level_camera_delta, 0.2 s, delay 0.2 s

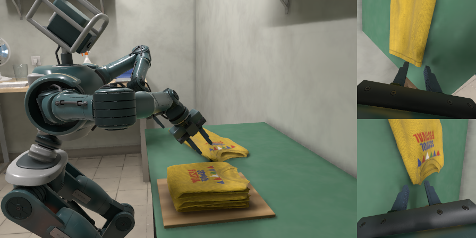R 78 341 930, 56 80 21, 75 -60 28, 37. L -61 342 1246, 56 80 21, -75 60 -27, 37. Base. Camera 1200, 0 26 97, 100 2 0

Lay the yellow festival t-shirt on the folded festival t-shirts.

R497467499494509516503 L498468499494509517503 B500500500
